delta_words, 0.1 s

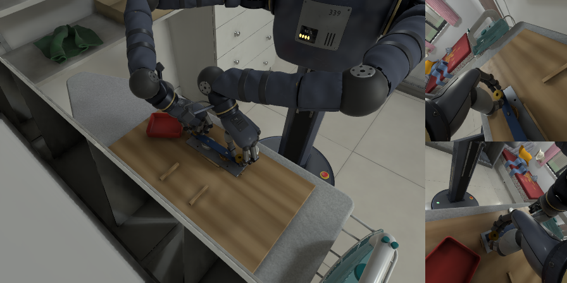R -83 600 533, 0 100 1, 100 0 2, 22, tips 15 28 124, 24 65 125, 6 66 125, -10 43 56, -22 42 51. L 42 600 427, 0 100 0, -71 0 71, 23, tips 15 -28 124, 24 -65 125, 6 -66 125, -10 -43 56, -22 -42 51. Base. Camera 1536, -4 78 63, 100 5 0

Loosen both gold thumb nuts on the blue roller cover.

R away 1 cw 27 open 7t500496500i500503500m500503500r500500500l500500500 L right 1 away 1 cw 27 open 8t499504500i500495500m500496500r500500500l501501501 B500500500
